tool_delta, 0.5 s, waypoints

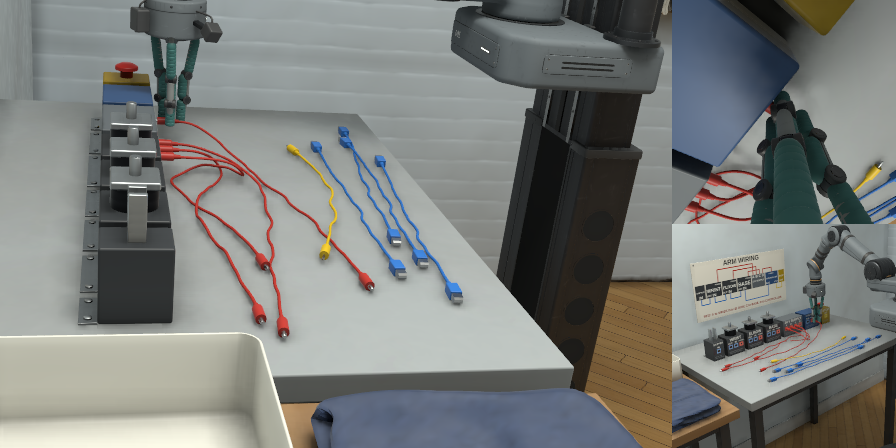R -235 442 1523, 0 100 0, -5 0 100, 18. Base. Camera 495, 4 37 93, 99 -10 0

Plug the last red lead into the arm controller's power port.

R513498500501501500496 B500500500
